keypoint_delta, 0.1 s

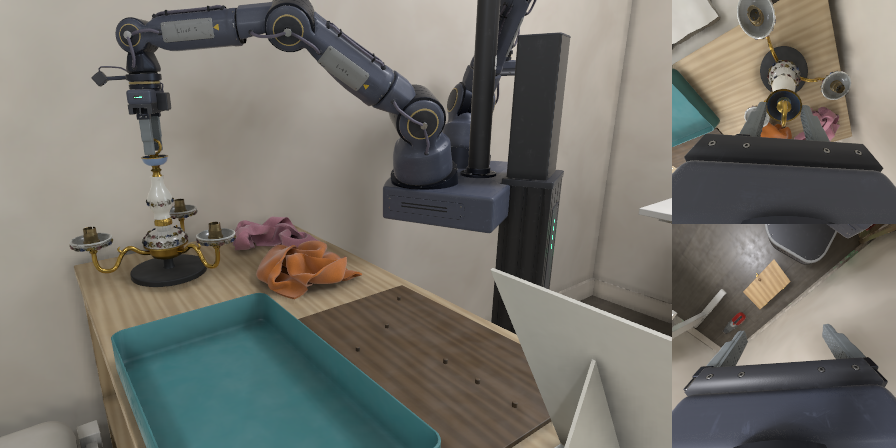R 534 84 1639, 0 100 0, -100 0 4, 110. L -399 136 1043, 0 100 0, -8 0 100, 50. Base. Camera 430, -1 29 96, 100 2 0

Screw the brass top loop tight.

R500500500 L500500500477500494523500505 B500500500
